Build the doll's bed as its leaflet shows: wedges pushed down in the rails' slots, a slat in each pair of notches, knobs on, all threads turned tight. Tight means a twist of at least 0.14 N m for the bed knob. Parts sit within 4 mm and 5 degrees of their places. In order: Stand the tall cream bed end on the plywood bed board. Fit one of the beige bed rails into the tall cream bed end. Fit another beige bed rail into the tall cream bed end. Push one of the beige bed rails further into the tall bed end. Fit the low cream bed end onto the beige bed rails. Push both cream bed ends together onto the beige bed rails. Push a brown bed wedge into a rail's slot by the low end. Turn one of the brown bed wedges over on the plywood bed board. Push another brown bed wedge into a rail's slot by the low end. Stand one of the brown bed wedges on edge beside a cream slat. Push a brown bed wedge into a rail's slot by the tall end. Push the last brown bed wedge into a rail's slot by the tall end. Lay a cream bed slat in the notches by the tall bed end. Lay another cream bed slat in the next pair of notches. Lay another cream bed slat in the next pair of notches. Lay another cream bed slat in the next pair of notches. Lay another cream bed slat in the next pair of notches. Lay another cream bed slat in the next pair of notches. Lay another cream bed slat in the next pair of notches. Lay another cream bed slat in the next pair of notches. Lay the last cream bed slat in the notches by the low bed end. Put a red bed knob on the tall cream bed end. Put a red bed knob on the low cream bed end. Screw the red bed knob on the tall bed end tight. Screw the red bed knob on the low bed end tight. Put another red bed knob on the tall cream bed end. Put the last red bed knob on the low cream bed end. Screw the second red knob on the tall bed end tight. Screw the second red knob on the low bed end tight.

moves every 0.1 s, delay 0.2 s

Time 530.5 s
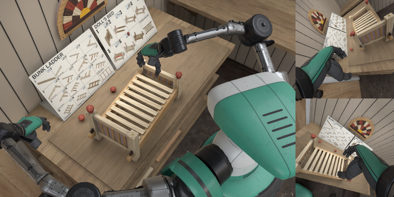C555 R502708431499600500426499567061t515509624i524585625m506585625r490540566l478539560e599677450 L401737372499600501472500404061t515492624i524416625m507416625r490460566l478461559e458697301

R500506500e496514504 L500506500e499512500
R500511500e494524506 L500512500e498522500
R499516501e493529506 L499516500e498527500
R499521501e493532506 L500520500e498529500
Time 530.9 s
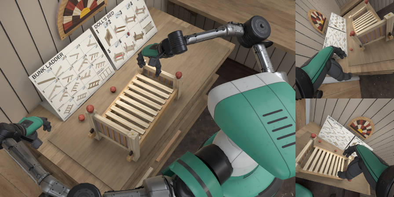C555 R503710431499600500426499567061t515509624i524585625m506585625r490540566l478539560e598679451 L402738372498600500472500404061t515492624i524416625m507416625r490460566l478461559e458699301

R500523501e493532506 L500522500e497529499
R500520500e494529505 L500520500e498525500
R500516500e495524504 L500517500e498522500
R501516499e495524503 L501516500e498521500
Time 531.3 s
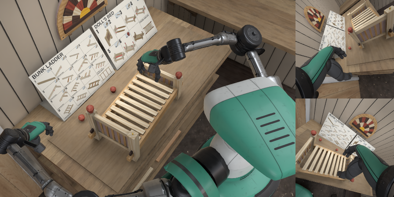C555 R502719432499600500426499567061t515509624i524585625m506585625r490540566l478539560e595692453 L401748373499600500472500404061t515492624i524416625m507416625r490460566l478461559e457711301

R501519500500500499500e494526504 L501519500499500499500e498524501
R500521500e494528504 L500520500e497526501
R499521501e494529505 L499521501e498527500
R499522500e493530505 L500522500e498528499
